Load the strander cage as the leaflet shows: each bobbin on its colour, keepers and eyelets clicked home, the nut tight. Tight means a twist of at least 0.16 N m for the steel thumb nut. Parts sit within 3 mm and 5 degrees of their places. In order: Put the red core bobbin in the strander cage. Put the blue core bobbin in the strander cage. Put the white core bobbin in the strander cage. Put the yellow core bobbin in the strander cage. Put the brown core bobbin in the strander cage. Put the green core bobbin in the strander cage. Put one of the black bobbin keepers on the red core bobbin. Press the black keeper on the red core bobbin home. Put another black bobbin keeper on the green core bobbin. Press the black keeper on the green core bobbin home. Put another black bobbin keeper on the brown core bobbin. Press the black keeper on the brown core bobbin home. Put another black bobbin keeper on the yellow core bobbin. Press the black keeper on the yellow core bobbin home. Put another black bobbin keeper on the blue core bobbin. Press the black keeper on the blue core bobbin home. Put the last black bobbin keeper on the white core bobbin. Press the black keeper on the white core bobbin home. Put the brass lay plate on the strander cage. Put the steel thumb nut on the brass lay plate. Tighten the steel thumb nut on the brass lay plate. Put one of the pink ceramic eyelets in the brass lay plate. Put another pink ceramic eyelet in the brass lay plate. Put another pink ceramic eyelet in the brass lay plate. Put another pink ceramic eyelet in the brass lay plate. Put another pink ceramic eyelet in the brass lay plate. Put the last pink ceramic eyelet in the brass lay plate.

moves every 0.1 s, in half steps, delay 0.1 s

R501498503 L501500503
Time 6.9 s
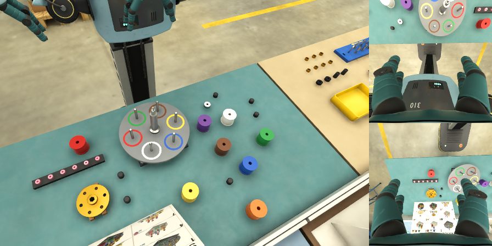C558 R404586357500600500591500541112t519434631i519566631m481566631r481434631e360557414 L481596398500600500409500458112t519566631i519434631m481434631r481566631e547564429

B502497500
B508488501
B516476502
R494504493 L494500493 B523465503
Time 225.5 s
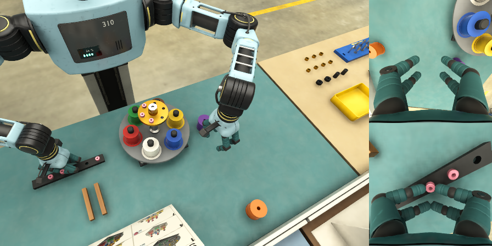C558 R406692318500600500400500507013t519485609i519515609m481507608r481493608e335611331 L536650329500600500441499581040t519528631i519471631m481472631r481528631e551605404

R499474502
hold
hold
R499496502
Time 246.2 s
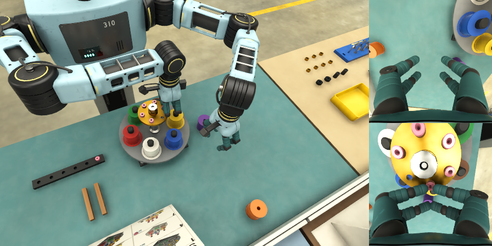C558 R496653360500600500472500596006t519489608i519511608m481507609r481494609e426596328 L536650329499600500441499581040t519528631i519471631m481472631r481528631e551606404

R489462496500514500500t500494500i500506500m500505499r500495499
R466444482500526500500t500493501i500507501m500512500r500488500
R440436466500538500500
R413444448500546500500
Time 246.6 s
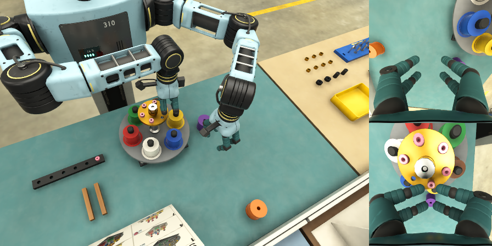C558 R494647358500600500481500598018t519482609i519517608m481514609r481486609e425593327 L536650329499600500441499581040t519528631i519471631m481472631r481528631e551606404

R394462436500550500500
R382488434501554503500
R379514435501554503500
R382538438501556503500
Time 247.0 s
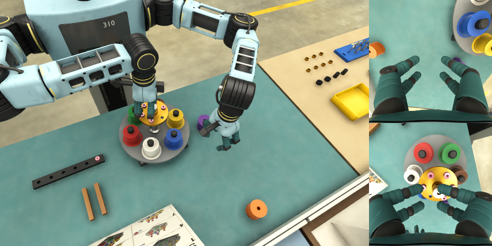C558 R478642348501600500509500600022t519481609i519519609m481519609r481481609e409589319 L536650329499600500441499581040t519528631i519471631m481472631r481528631e551606404

R388558441501556503500
R393572445501556503500
R397582446501556503500e392528485
R403588446499554502500e398532492
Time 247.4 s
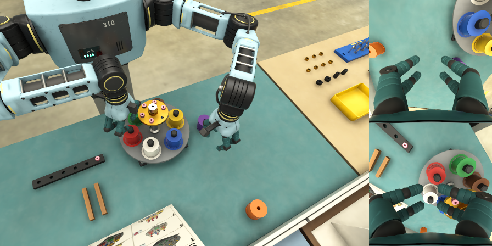C558 R460651338500600500539500592022t519481609i519519609m481520609r481481609e390593313 L536650329499600500441499581040t519528631i519471631m481472631r481528631e551606404

R407594448499554502500
R412598450499554502500
R416600452499554502500
R425602455499550502500
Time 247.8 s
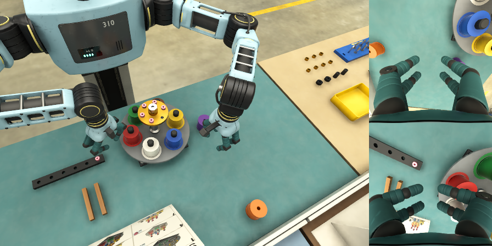C558 R446666330500600500565500576022t519481609i519519609m481520609r481481609e374598312 L536650329499600500441499581040t519528631i519471631m481472631r481528631e551606404

R434600461500544500500
R453586473500530500500
R470566484
R485540494
